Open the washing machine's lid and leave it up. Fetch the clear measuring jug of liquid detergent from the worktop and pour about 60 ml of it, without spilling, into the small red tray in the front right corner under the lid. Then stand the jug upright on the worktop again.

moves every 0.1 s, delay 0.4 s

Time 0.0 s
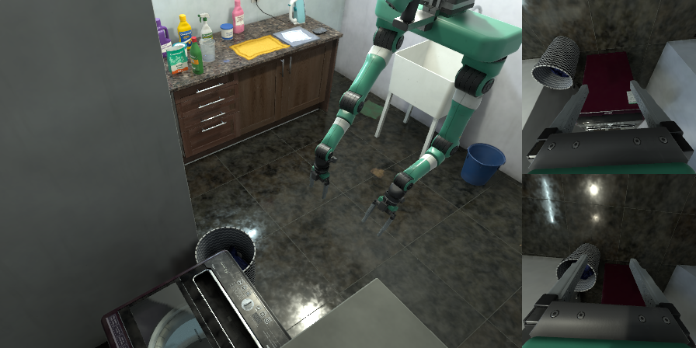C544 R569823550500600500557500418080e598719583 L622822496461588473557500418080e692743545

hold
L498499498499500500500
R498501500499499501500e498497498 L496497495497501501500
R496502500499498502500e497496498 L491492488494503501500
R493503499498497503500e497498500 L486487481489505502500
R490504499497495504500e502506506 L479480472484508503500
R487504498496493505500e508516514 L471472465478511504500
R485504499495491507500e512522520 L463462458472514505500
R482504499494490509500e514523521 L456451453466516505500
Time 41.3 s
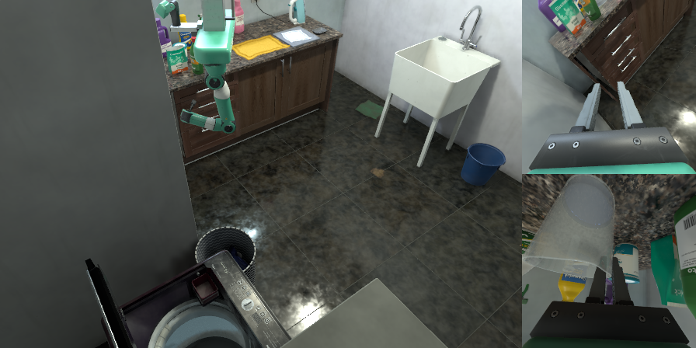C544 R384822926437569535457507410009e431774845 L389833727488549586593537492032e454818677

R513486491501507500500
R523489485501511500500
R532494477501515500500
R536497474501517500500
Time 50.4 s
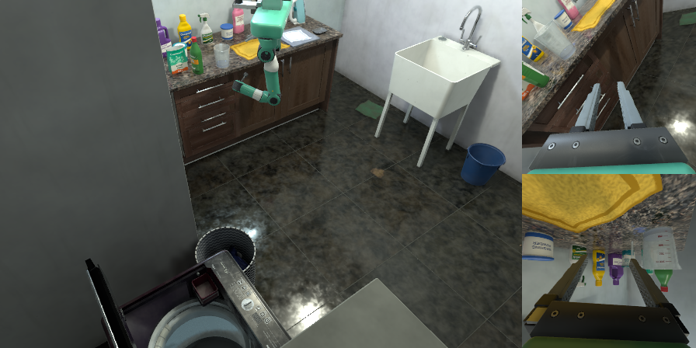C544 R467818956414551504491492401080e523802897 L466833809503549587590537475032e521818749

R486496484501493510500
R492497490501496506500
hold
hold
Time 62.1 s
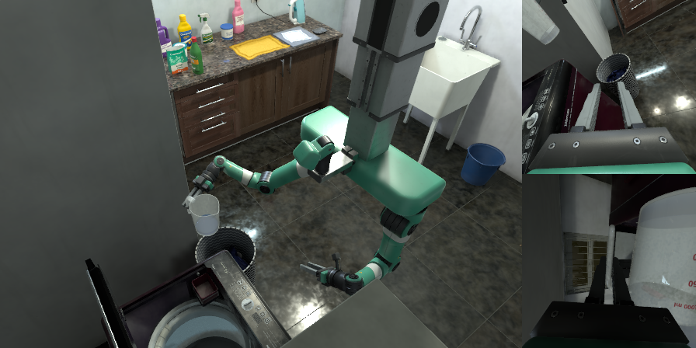C544 R419801499449526418585497447009e510798541 L548833453438549561578537550032e629818455

B503505510
hold
hold
hold
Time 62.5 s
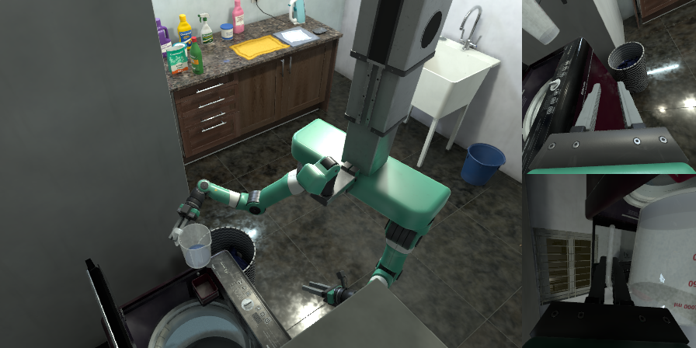C544 R415801461461526412591497459009e498798512 L548833432430549552571537560032e629818445

hold
hold
hold
hold
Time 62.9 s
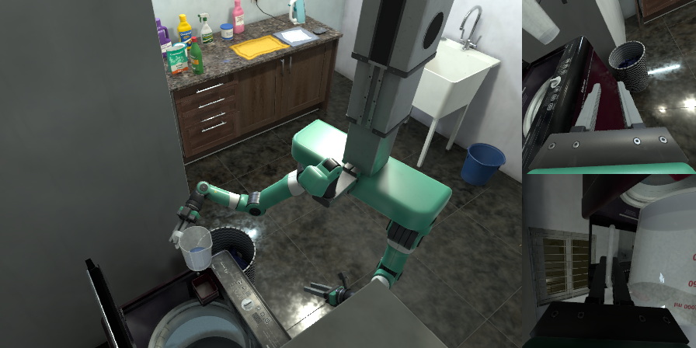C544 R416801460461526411591497459009e497798509 L549833432430549551571537560032e630818444

R496499503501502501500
R491498507502504503500
R484497512504507507500
R479497516506510510500
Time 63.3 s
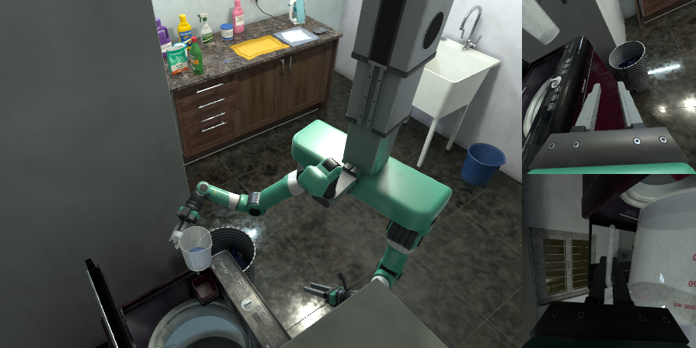C544 R416801460461526411591497459009e497798509 L549833432430549551571537560032e630818444

R475496519508512512500
R473495521509513514500
R474494521509513515500
R477494518509512515500
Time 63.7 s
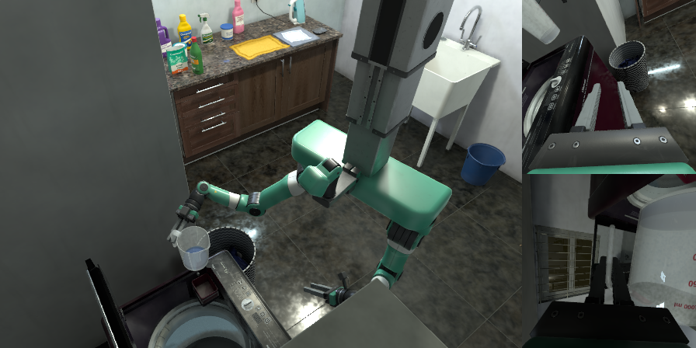C544 R412801462456526414589503455009e497798509 L549833432430549551571537560032e630818444

R485493511510511516500
R494493504511508516500
R504492496512506516500
R512493490512503516500
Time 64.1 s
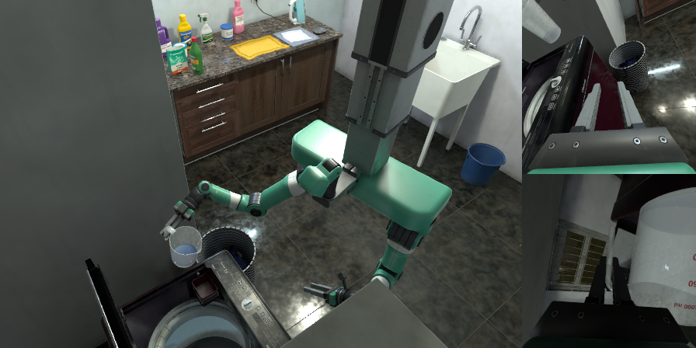C544 R404799468440526424580522445010e498799509 L549833432430549551571537561032e630818444

R517493485513501516500
R519493483513500516500
R517494484512500514500
R514495487510500512500
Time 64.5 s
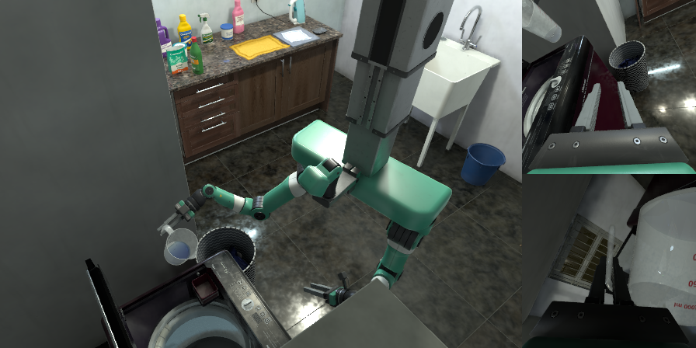C544 R402797469429523433569544442009e502802507 L549833432430549551571537560032e630818444

R512496489509500511500
R511497491508499510500
R510497491508500510500
R509498492508500510500
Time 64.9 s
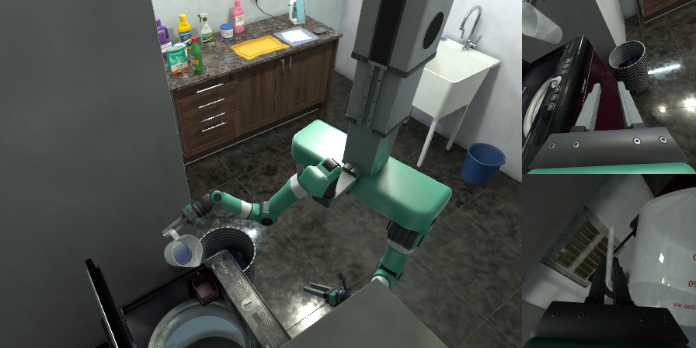C544 R408796464425520437559563449009e509807504 L549833432430550551571537560032e630818444

R509498492509500510500
R509498492509499510500
R507498493508499509500
R506498494506499508500
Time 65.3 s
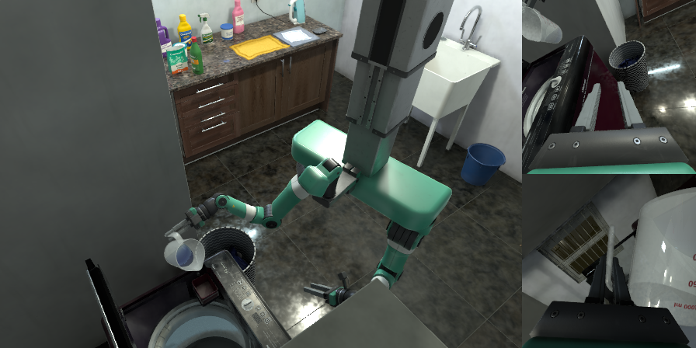C544 R411795461423517439551574456009e514810502 L549833432430549551571537560032e630818444

hold
R502499498502500503500
hold
hold
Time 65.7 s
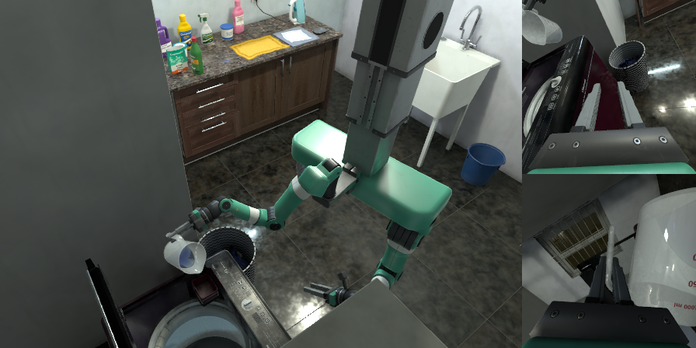C544 R414794459421514440542583464009e517812501 L549833432430549551571537560032e630818444

hold
R502499498502500502500
R504500497503500504500
R506500495505500506500
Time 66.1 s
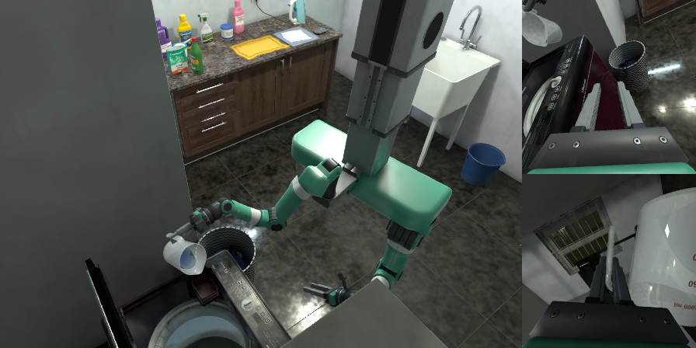C544 R415794458421513440539586466009e519812500 L549833432430549551571537560032e630818444

R507501494505500507500
R507501494505500506500
R506501494504500505500
R505501495504500504500
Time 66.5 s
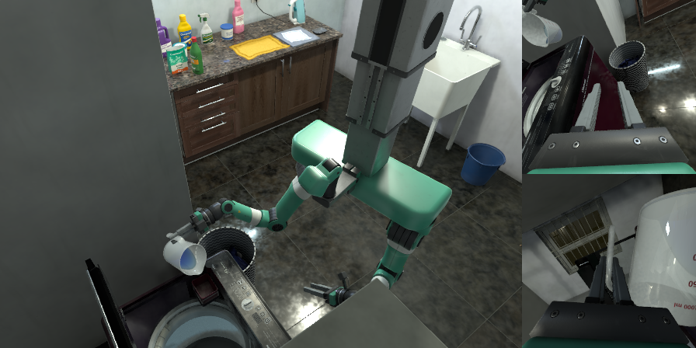C544 R416794458420512441537587468009e519813500 L549833432430549551571537560032e630818444

R504501496503500504500
R503501497502500503500
R502500498501500502500
R501500499501500501500
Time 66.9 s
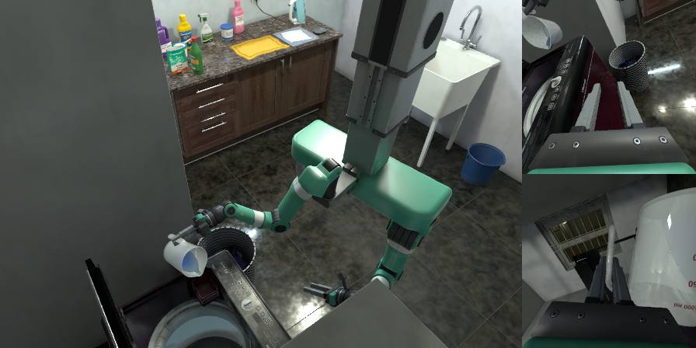C544 R418795456420510441531591472009e522814499 L550833432430549551571537560032e630818444

hold
hold
R500499500
hold
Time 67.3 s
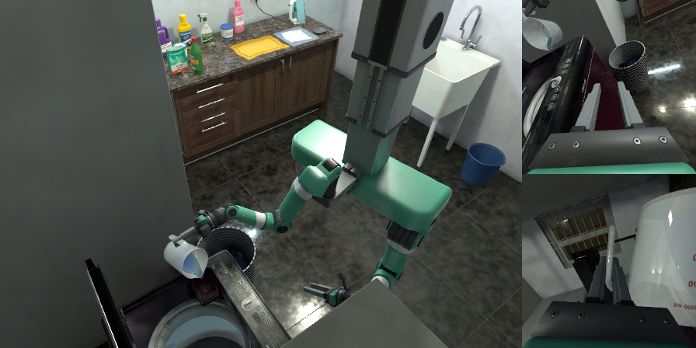C544 R419795455419508442528593475009e524814499 L549833432430549551571537560032e630818444

hold
hold
R500499500500500501500
R501500499501500501500
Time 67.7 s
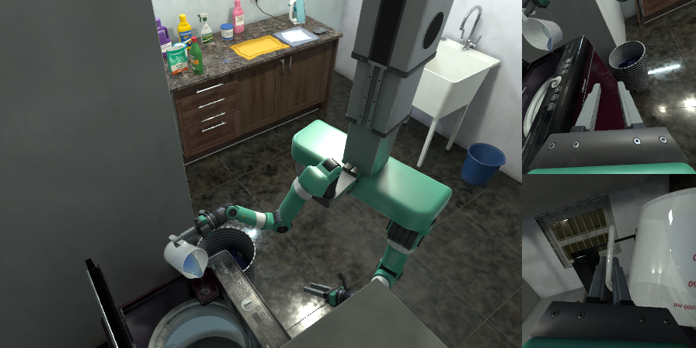C544 R419795455419509442527593476009e524815499 L549833432430549551571537560032e630818444

hold
hold
R500499500
hold
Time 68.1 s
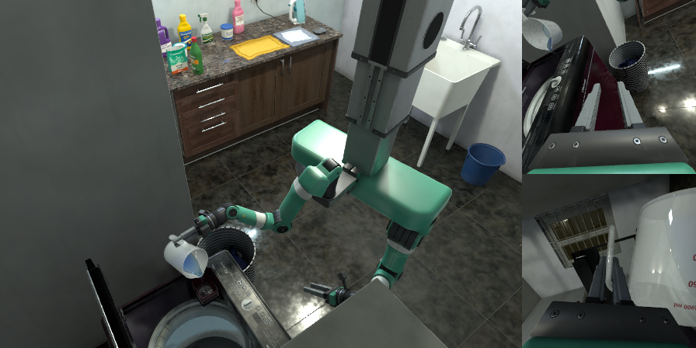C544 R419795455419508442527593476009e524815499 L549833432430549551571537560032e630818444

hold
hold
hold
R499499501
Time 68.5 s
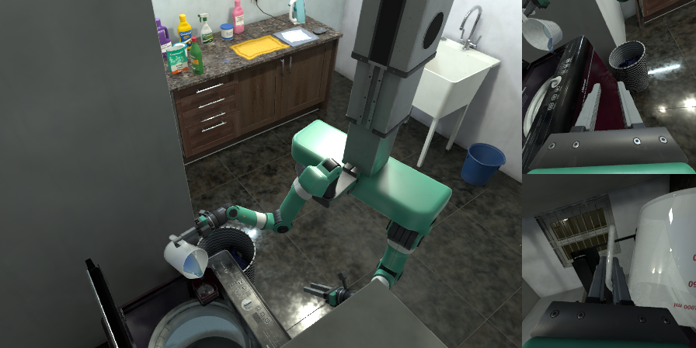C544 R419796455419508442527593477009e524815499 L549833432430549551571537560032e630818444

hold
hold
hold
hold
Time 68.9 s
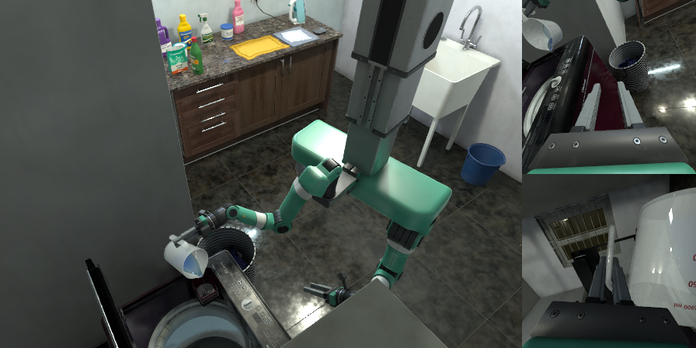C544 R419795455419508442527593477009e524815499 L549833432430549551571537560032e630818444

hold
hold
hold
hold
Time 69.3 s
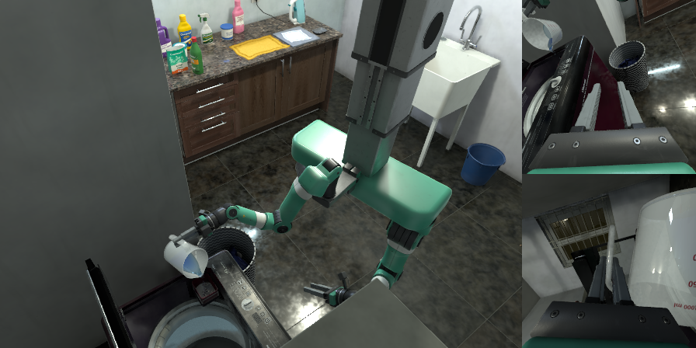C544 R419795455419508442527593477009e524815499 L549833432430549551571537560032e630818444

hold
hold
hold
hold
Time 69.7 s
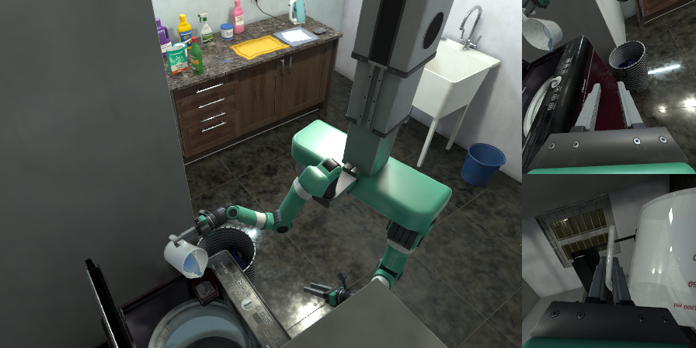C544 R419795455419508442527593477009e524815499 L549833432430549551571537560032e630818444

hold
hold
hold
hold
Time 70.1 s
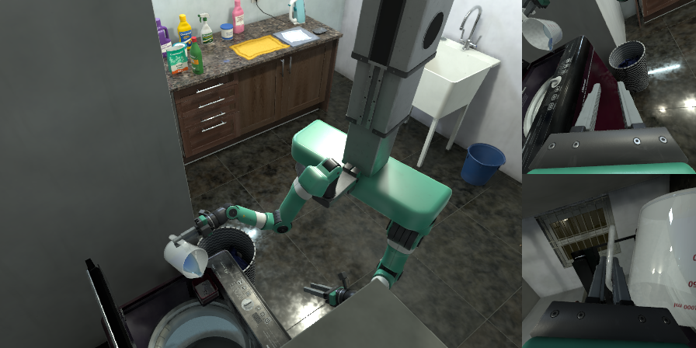C544 R419795455419508442527593477009e524815499 L549833432430549551571537560032e630818444

hold
hold
hold
hold
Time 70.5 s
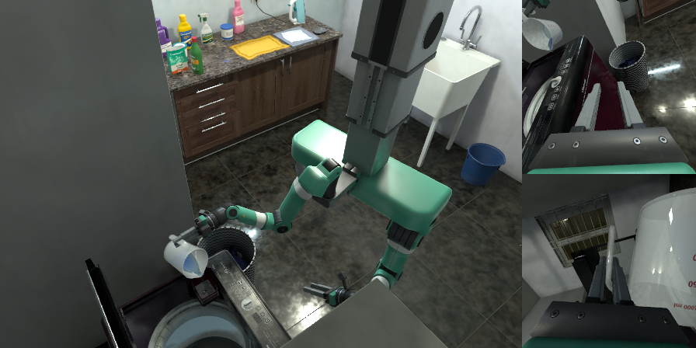C544 R419795455419508442527593477009e524815499 L549833432430549551571537560032e630818444

hold
hold
R497498502498500498500
R495497504496500496500
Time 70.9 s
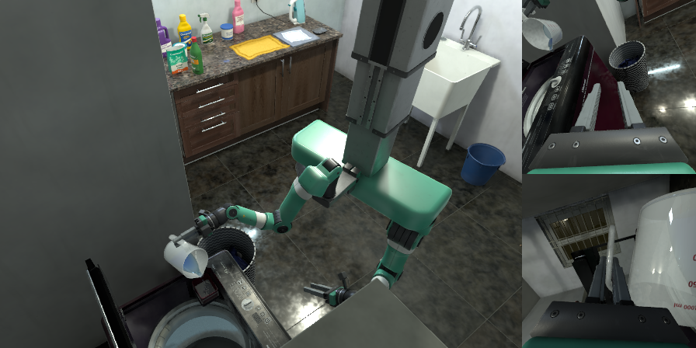C544 R419795455419508442527593477009e524815499 L549833432430549551571537560032e630818444

R492497507494500494500
R491497508494500493500
R491497507494500493500
R492497507494500494500
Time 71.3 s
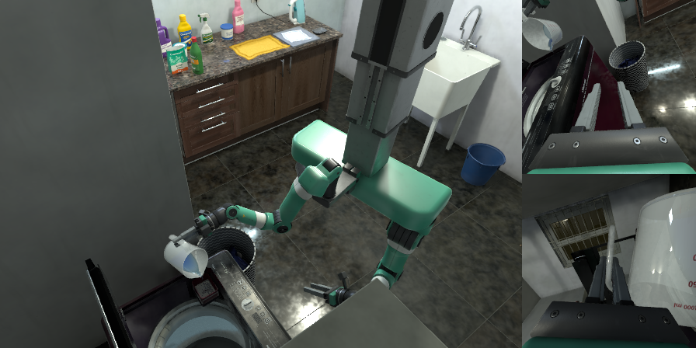C544 R419795455419509442528593476009e524815499 L550833432430549551571537560032e630818444

R494497505495500495500
R496499503
R498499502498500498500
hold
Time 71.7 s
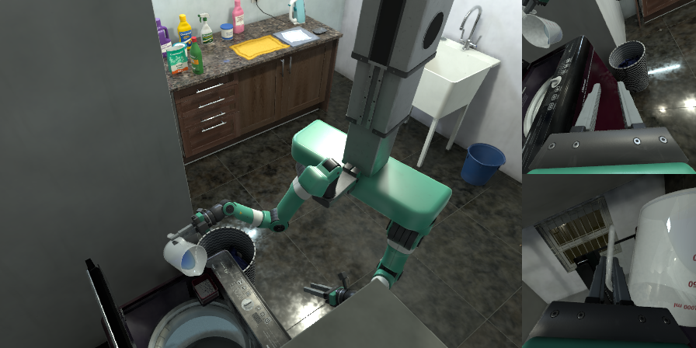C544 R416794457420511441535589470009e521813500 L549833432430549551571537561032e630818444

R499499501
hold
hold
hold
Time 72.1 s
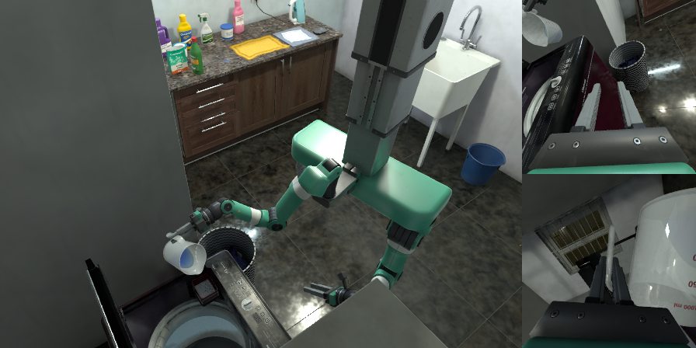C544 R415794458421512440538586467009e519813500 L549833432430549551571537561032e630818444

hold
hold
hold
hold
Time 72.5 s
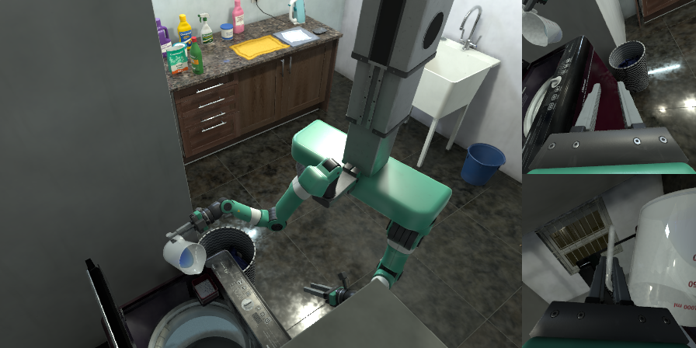C544 R415794459421512440538586466009e519812500 L549833432430549551571537560032e630818444

hold
R503500497502500502500
R506501495504500505500
R508501493506500507500
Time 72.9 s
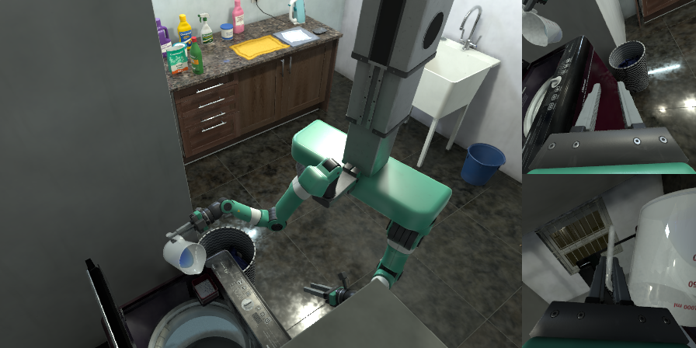C544 R415794459421512440538586466009e519812500 L549833432430549551571537560032e630818444

R509502492507500507500
R508502492506500507500
R507502493506500507500
R507502494505500506500
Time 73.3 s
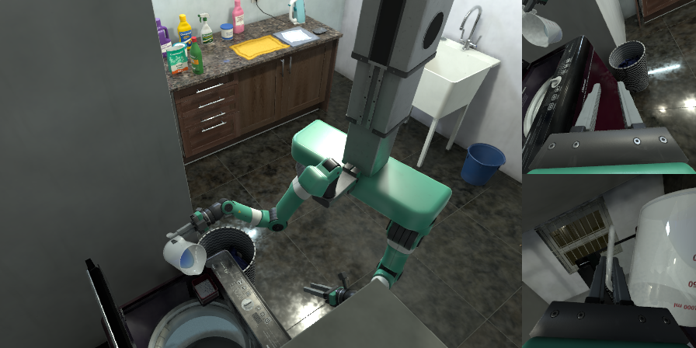C544 R416794458420511441535588469009e520813500 L549833432430549551571537560032e630818444

R506502495504500505500
R504501496
R502500497502500502500
hold
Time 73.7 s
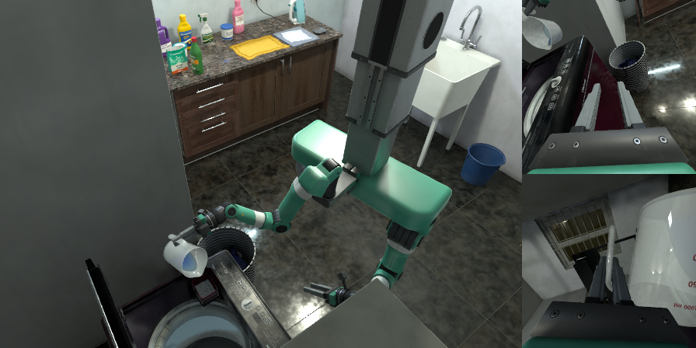C544 R418795455419509442528593475009e523814499 L549833432430549551571537560032e630818444

hold
hold
hold
hold
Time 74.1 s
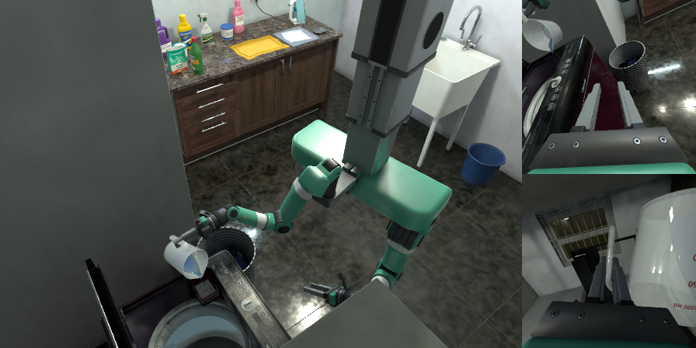C544 R420796454419508442525594478009e525815499 L549833432430549551571537560032e630818444

hold
hold
hold
hold
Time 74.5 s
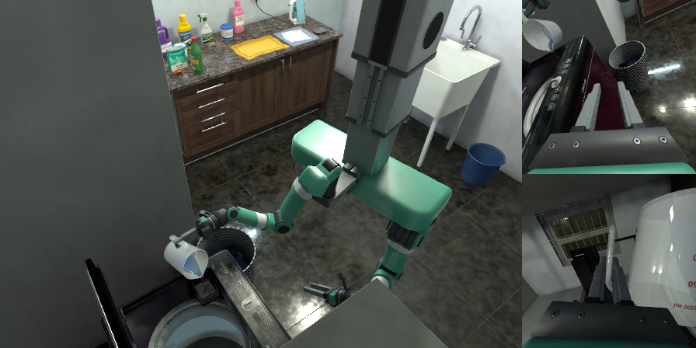C544 R420796454419508442525594478009e525815499 L549833432430549551571537561032e630818444

hold
hold
hold
hold
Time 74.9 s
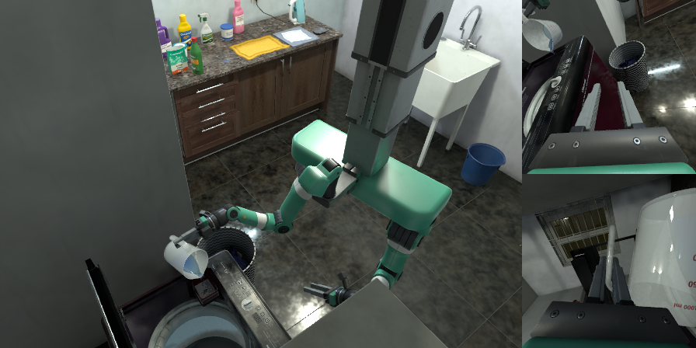C544 R420796454419508442525594478009e525815499 L549833432430549551571537560032e630818444

hold
hold
R500499501
R497498503498500498500
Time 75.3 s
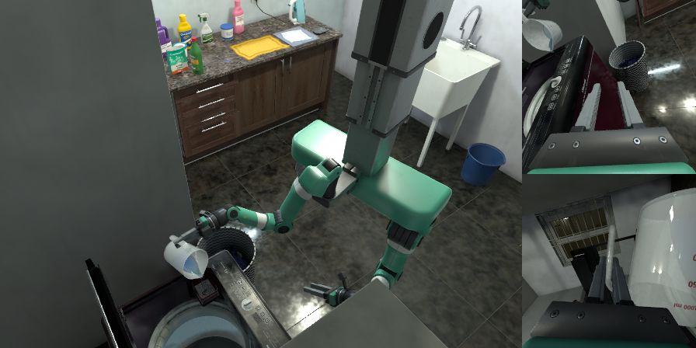C544 R420796454419508442525594478009e525815499 L549833432430549551571537560032e630818444

R494497506495500495500
R491496508493500493500
R489496509492500492500
R490497509493500492500
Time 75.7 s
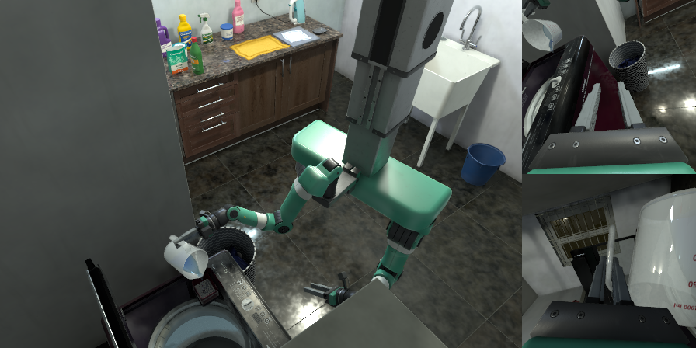C544 R420796454419508442525594478009e525815499 L549833432430549551571537560032e630818444

R491497508494500492500
R493498506495500494500
R495498504496500496500
hold
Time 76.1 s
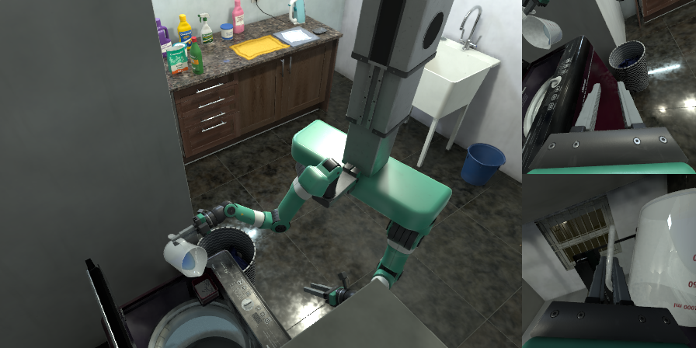C544 R417795456420510441532590472009e522814499 L549833432430549551571537561032e630818444

hold
R499499501
hold
R499499500500500499500
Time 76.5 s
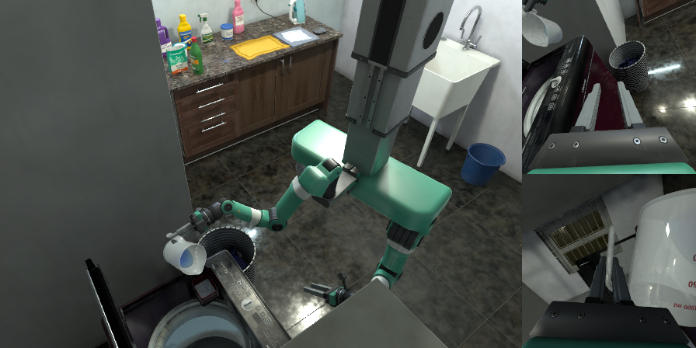C544 R415794458421512440538587467009e519813500 L549833432430549551571537561032e630818444

hold
hold
R500500500
R499500501498500499500
